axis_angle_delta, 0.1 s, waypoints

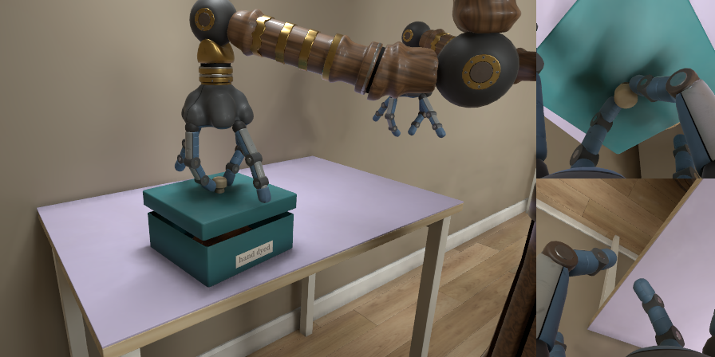R 538 -248 149, 0 0 -100, 15 99 0, 36, tips 0 -28 179, 146 0 158, 0 28 179, -146 0 157. L 375 472 144, 0 -1 -100, 27 -96 1, 20, tips 0 20 178, 127 0 173, 0 -20 178, -118 0 177. Base. Camera -275 766 374, 81 -50 -30, -52 -85 1

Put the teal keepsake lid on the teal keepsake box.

right position: 0.0 0.0 0.0; rotation: 0.97 -0.01 -0.24 0.1; gripper: 3.6; thumb: 0.0 0.0 0.0; index: -0.1 0.0 0.0; middle: 0.0 0.0 0.0; ring: 0.0 0.0 0.0
left position: 0.0 0.0 0.1; gripper: 0.6; thumb: 0.0 -2.1 -1.2; index: 0.2 0.0 -0.2; middle: 0.0 3.1 -2.0; ring: -0.1 0.0 0.0
base: 0.1 0.0 0.0
